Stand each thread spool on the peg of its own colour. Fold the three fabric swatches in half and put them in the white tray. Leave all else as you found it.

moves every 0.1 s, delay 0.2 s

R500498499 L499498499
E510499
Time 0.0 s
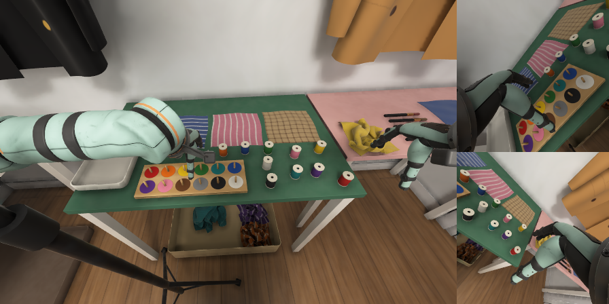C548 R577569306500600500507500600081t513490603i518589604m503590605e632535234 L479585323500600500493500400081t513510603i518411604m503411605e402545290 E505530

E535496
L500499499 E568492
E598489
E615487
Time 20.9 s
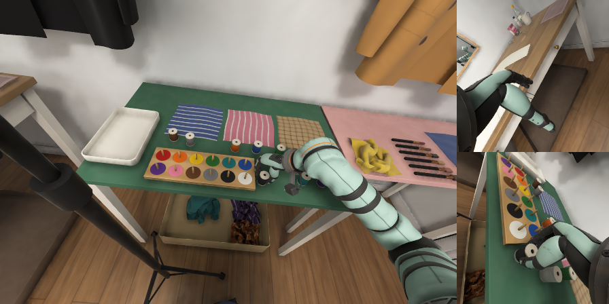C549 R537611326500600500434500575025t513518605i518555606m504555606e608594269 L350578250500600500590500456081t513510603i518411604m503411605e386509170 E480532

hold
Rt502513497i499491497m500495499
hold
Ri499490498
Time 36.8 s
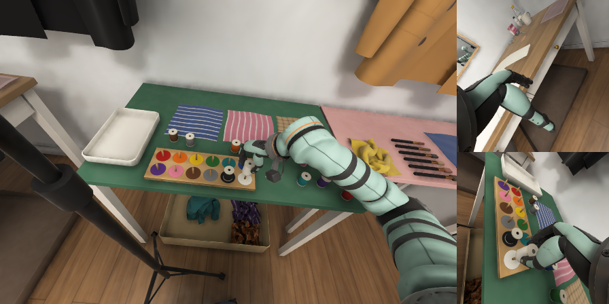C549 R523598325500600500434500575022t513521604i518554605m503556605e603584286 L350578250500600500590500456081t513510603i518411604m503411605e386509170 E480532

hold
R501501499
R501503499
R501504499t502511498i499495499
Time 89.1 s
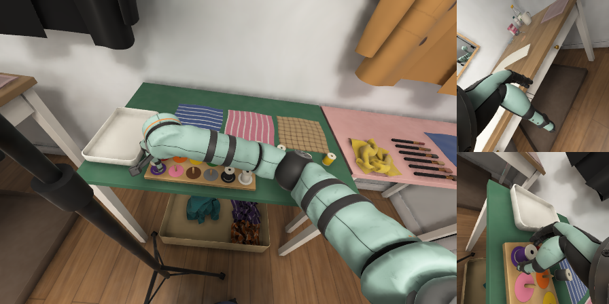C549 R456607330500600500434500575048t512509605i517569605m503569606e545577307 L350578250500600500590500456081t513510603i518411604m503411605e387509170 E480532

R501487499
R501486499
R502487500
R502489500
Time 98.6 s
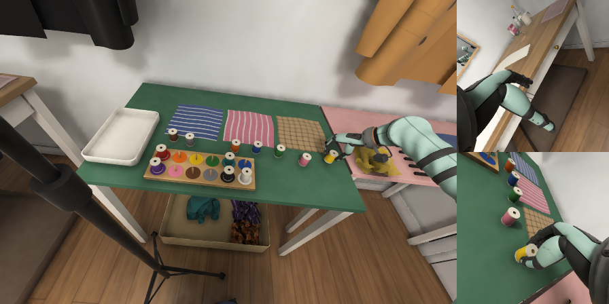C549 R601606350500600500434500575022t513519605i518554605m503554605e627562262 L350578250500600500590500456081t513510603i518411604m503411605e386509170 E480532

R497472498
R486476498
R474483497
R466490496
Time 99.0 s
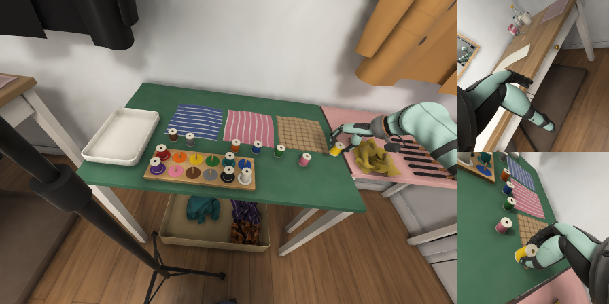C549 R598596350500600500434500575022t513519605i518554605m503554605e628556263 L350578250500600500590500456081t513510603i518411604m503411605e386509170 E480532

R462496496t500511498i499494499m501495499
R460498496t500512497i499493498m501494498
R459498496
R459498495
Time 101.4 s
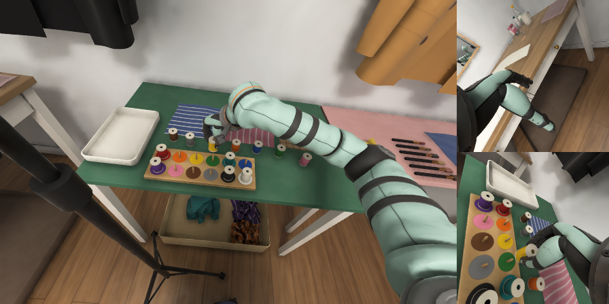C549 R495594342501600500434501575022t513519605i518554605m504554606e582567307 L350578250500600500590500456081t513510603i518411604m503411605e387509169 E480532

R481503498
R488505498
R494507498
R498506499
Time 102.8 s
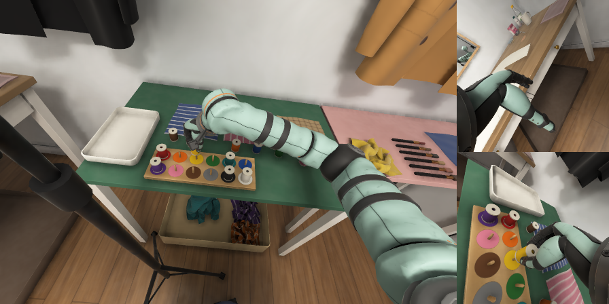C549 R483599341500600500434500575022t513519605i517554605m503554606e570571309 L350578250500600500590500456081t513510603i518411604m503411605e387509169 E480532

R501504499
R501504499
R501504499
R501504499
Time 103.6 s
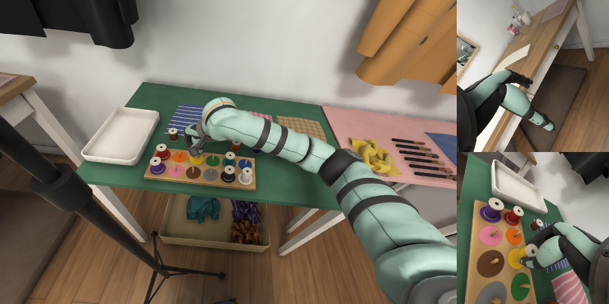C549 R483604341500600500434500575022t512519605i517554605m503554606e571574308 L350578250500600500590500456081t513510603i518411604m503411605e387509169 E480532

R501504499
R501503499
R501502499
R501502499
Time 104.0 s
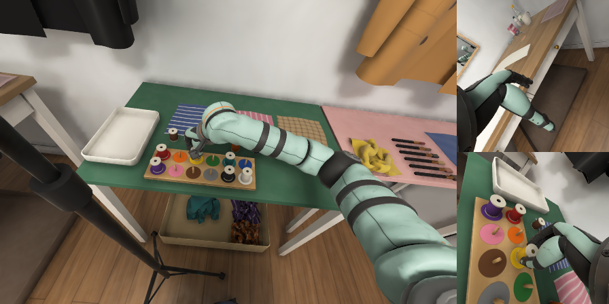C549 R483606341500600500434500575022t512520605i517554605m503554606e571575307 L350578250500600500590500456081t513510603i518411604m503411605e387509169 E480532

hold
hold
hold
Rt501506499i500497499m500497499
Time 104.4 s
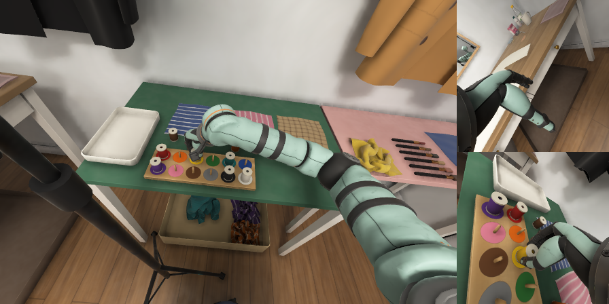C549 R483607341500600500434500575022t512520604i517554605m503554606e571576307 L350578250500600500590500456081t513510603i518411604m503411605e387509169 E480532

Rt501500500i500499500m500499500
Rt500499500i500501500m500501500
Rt500498500i500502500m500502500
Rt500498500i500503500m500503500
Rt500497500i500503500m500503500
R501499500t500493500i500509500m500509500
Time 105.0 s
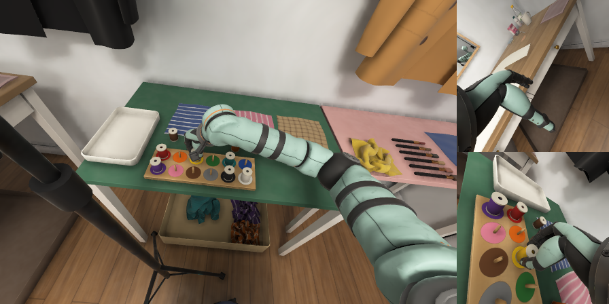C549 R483607341500600500434500575026t512518605i517555605m503556606e571576307 L350578250500600500590500456081t513510603i518411604m503411605e387509169 E480532

Rt501490500i500513500m500512499
Rt501494500
hold
hold
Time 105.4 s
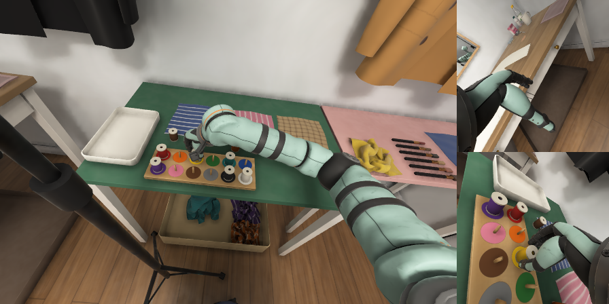C549 R483607341500600500434500575043t512510605i517566605m503566606e571576307 L350578250500600500590500456081t513510603i518411604m503411605e387509169 E480532

hold
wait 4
R501497499
R501495499
R501492499
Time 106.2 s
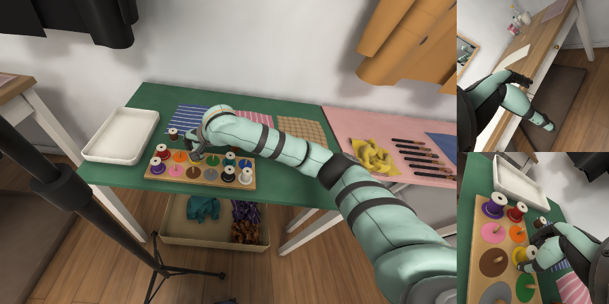C549 R483607341500600500434500575048t513509605i517570605m503570605e571576307 L350578250500600500590500456081t513510603i518411604m503411605e387509169 E480532

R501490500
R501489500
R501487499
R501487499
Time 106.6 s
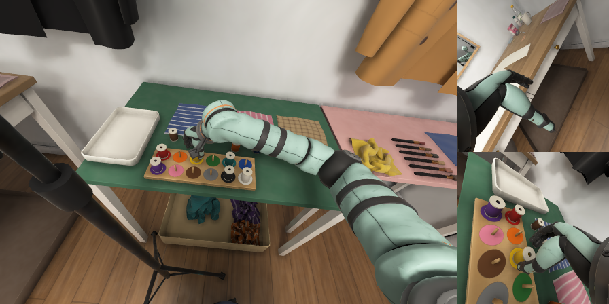C549 R483604341500600500434500575048t513509605i517570605m503570605e570574308 L350578250500600500590500456081t513510603i518411604m503411605e387509169 E480532

R501488499
R501491499
hold
hold
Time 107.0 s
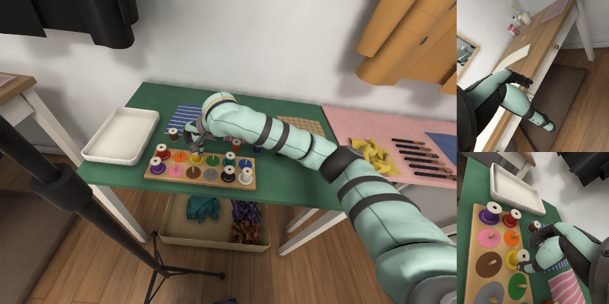C549 R483600341500600500434500575048t513509605i517570605m503570605e570572309 L350578250500600500590500456081t513510603i518411604m503411605e387509169 E480532

hold
hold
hold
R502499500
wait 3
R503498499
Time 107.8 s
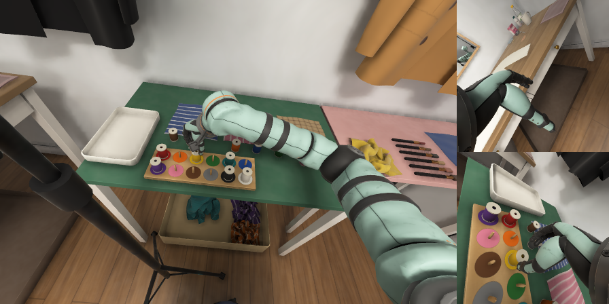C549 R483599341500600500434500575048t513509605i517570605m503570605e570571309 L350578250500600500590500456081t513510603i518411604m503411605e387509169 E480532

R506497499
R510497500
R514496500
R518496500
R522495501
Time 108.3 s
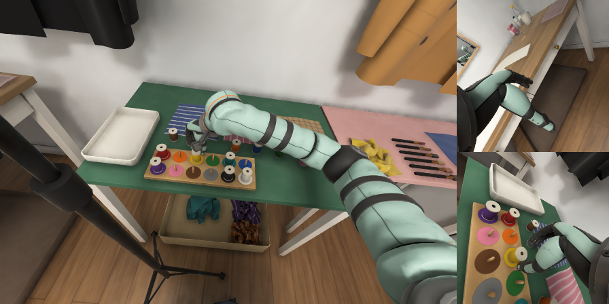C549 R486599341500600500434500575048t513509605i517570605m503570605e574571308 L350578250500600500590500456081t513510603i518411604m503411605e387509169 E480532

R527495502
R531496501
R535496501e529498488
R539497502
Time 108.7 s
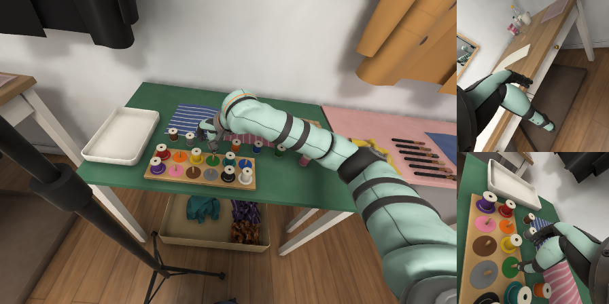C549 R497597342500600500434500575048t513509605i517570605m503570605e585569305 L350578250500600500590500456081t513510603i518411604m503411605e387509169 E480532

R542498503
R542499502
R542499502
R542498502
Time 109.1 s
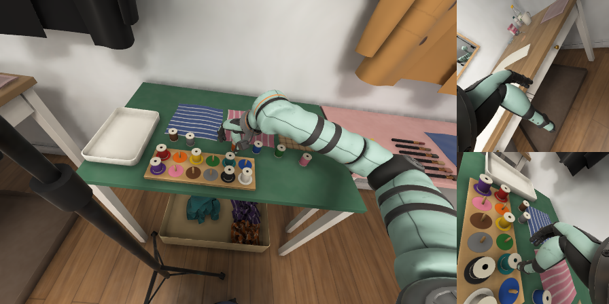C549 R514597343500600500434500575048t513509605i517570605m503570605e600566298 L350578250500600500590500456081t513510603i518411604m503411605e387509169 E480532

R542498502
R542499502
R543499502
R543499502
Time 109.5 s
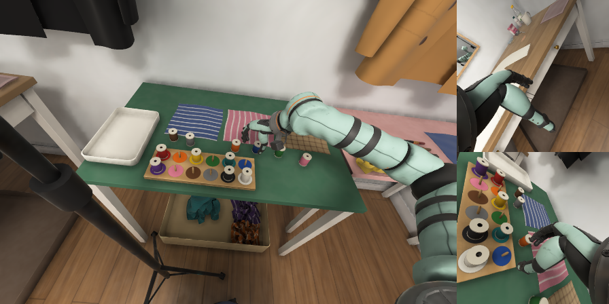C549 R530597344500600500434500575048t513509605i517570605m503570605e610560290 L350578250500600500590500456081t513510603i518411604m503411605e386509170 E480532

R543499502e518482478
R542499503e515483479
R541500502e511482482
R540500501
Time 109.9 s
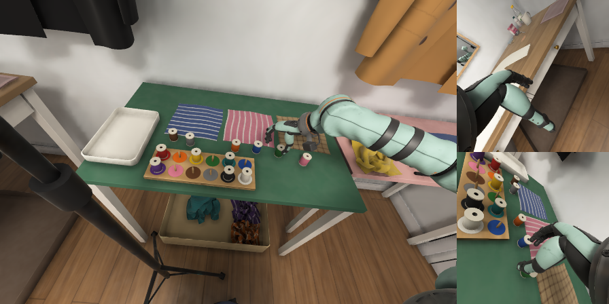C549 R551597345500600500434500575048t513509605i517570605m503570605e621549277 L350578250500600500590500456081t513510603i518411604m503411605e386509170 E480532

R536503501
R532506501
R527508500
R522508500
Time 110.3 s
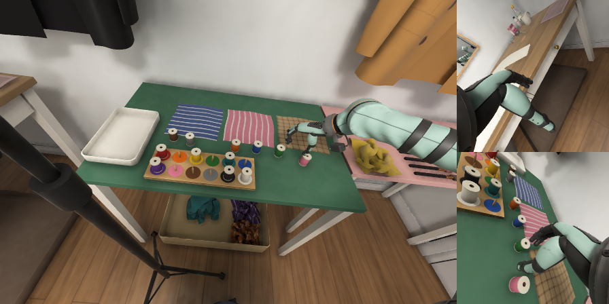C549 R567598347500600500434500575048t513509605i517570605m503570605e625543270 L350578250500600500590500456081t513510603i518411604m503411605e386509170 E480532

R516507499
R513506499
R508503499
R505502499
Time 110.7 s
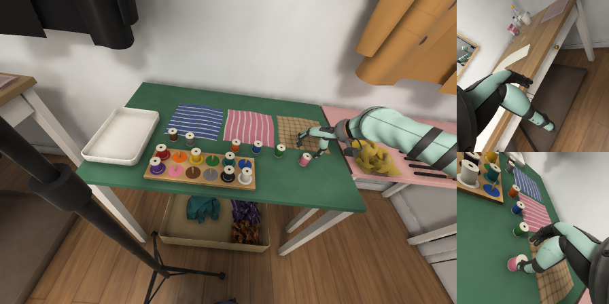C549 R576602347500600500434500575048t513509605i517570605m503570605e627547267 L350578250500600500590500456081t513510603i518411604m503411605e386509170 E480532

hold
hold
hold
hold
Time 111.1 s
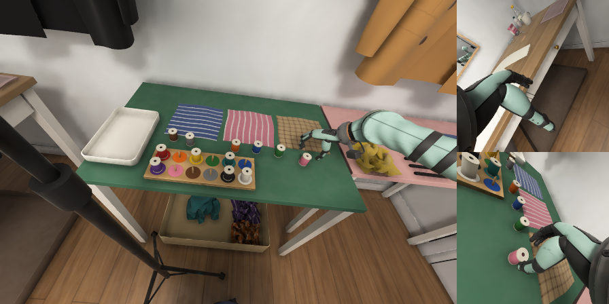C549 R578603348500600500434500575048t513509605i517570605m503570605e627547267 L350578250500600500590500456081t513510603i518411604m503411605e386509170 E480532

hold
R500498498
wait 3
R500502499
R500505499
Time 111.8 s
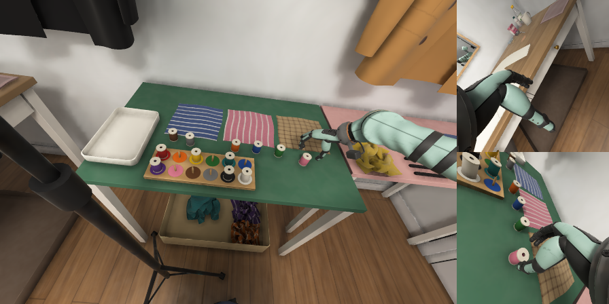C549 R578603347500600500434500575048t513509605i517570605m503570605e627547267 L350578250500600500590500456081t513510603i518411604m503411605e386509170 E480532

R501507499
R501509499
R500509499
R500508499
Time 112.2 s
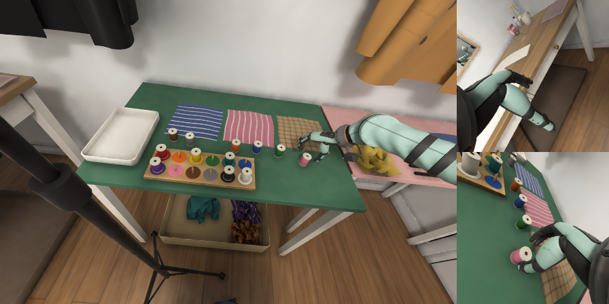C549 R578607347500600500434500575048t513509605i517570605m503570605e627549267 L350578250500600500590500456081t513510603i518411604m503411605e386509170 E480532

R500507499
R500505499
hold
hold
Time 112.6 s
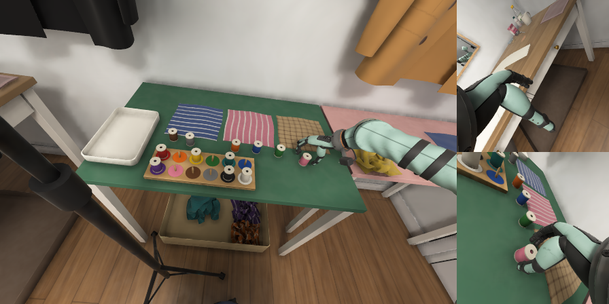C549 R578611348500600500434500575048t513509605i517570605m503570605e626552267 L350578250500600500590500456081t513510603i518411604m503411605e386509170 E480532

hold
Rt500506500i500495500m500495500
hold
Rt500506500i500495500
Rt500505500i500495500m500495500
Rt500504500i500495500m500495500
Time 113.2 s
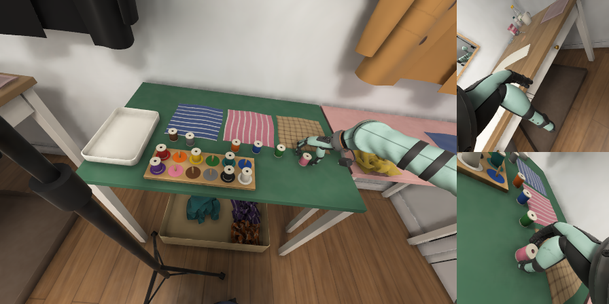C549 R578611347500600500434500575040t513513605i517566605m503566605e627553267 L350578250500600500590500456081t513510603i518411604m503411605e386509170 E480532

Rt500504500i500495500
Rt500504500i500495500m500495500
Rt500504500i500495500m500495500
Rt500505500i500495500
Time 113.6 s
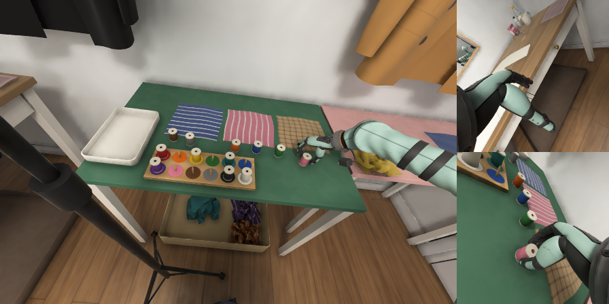C549 R578611347500600500434500575030t513518605i517560605m503561605e627553267 L350578250500600500590500456081t513510603i518411604m503411605e386509170 E480532

Rt500502500i500494500m500495500
Rt500503499i500498499m500499500
Rt500508498i500496499m500499499
Rt501513497i500495498m500499499
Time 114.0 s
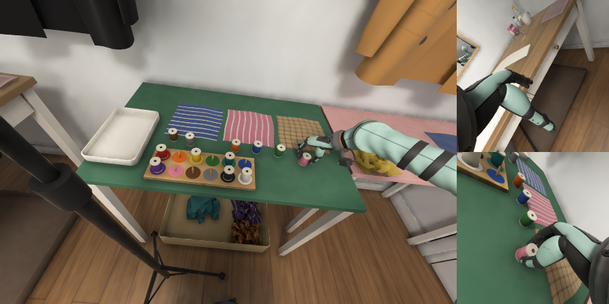C549 R578611347500600500434500575025t513520605i517556606m503557605e627553267 L350578250500600500590500456081t513510603i518411604m503411605e386509170 E480532

Rm500498499
Rt501508498m500496499
hold
Rt500507499
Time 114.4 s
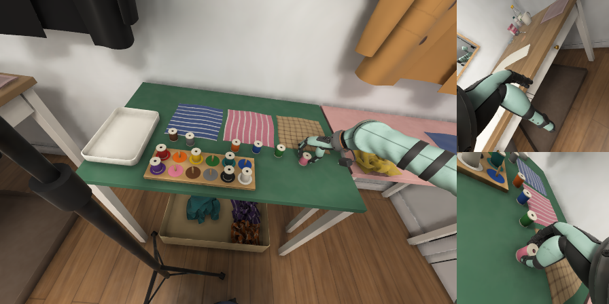C549 R578611347500600500434500575022t513522604i518556605m503558605e627552267 L350578250500600500590500456081t513510603i518411604m503411605e386509170 E480532

hold
hold
R501497499
R501494499
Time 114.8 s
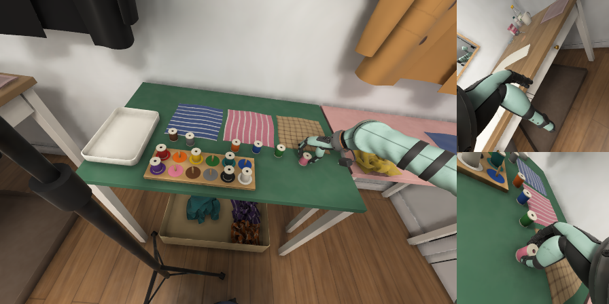C549 R578611347500600500434500575022t513521605i518555605m503557605e627552267 L350578250500600500590500456081t513510603i518411604m503411605e386509170 E480532

R500490498
R500486498
R500482499
R500478499
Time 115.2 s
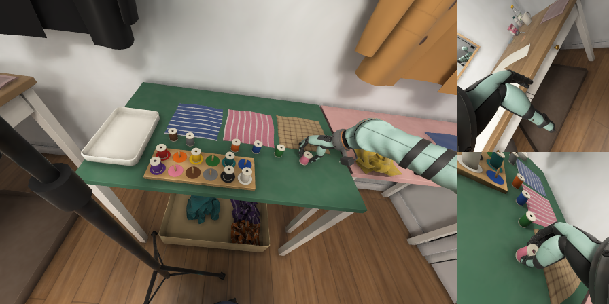C549 R578609347500600500434500575022t513521605i518555605m503557605e627551267 L350578250500600500590500456081t513510603i518411604m503411605e386509170 E480532

R500473499
R497472498
R486477496
R474483494
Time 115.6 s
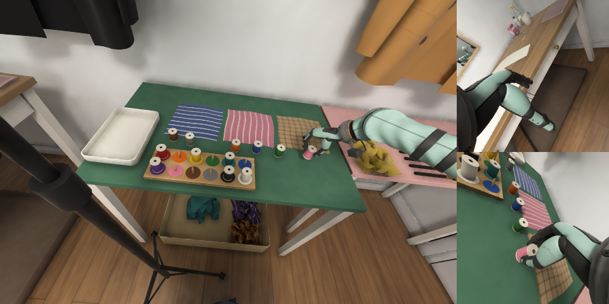C549 R578599347500600500434500575022t513521605i518555605m503557605e627544266 L350578250500600500590500456081t513510603i518411604m503411605e386509170 E480532

R465491492t501509498
R461496491t501510498
R461498491t501511497i500494499m501496499
R461498491
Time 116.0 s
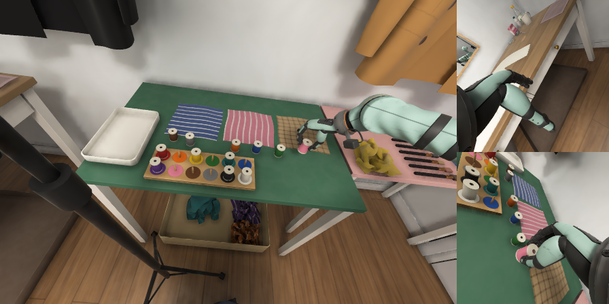C549 R565594345501600500434501575022t513521605i518555605m503557605e623535272 L350578250500600500590500456081t513510603i518411604m503411605e386509170 E480532

R460499491
R460499492
R459498492m500495498
R459498492
